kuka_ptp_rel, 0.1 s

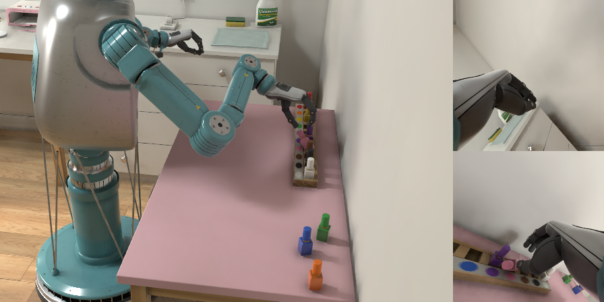R joints 53 40 -47 115 -7 -108 81, 580 -325 860, 32 -28 -91, 61 -67 42, 32, tips 15 23 124, 21 70 125, 4 70 125. L joints 19 88 -53 137 -47 -59 118, 476 337 854, 71 1 -71, -71 -1 -71, 0, tips 14 -43 124, 21 -53 125, 4 -49 125. Torso joints 199. Base. Camera -112 -1529 1560, 31 81 -51, 94 -34 3

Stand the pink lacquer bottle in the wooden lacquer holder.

R: PTP_REL {A1 -0.96, A2 -0.14, A3 -1.74, A4 0.68, A5 -3.92, A6 -0.08, A7 1.73}
R: GRIP(31.4)
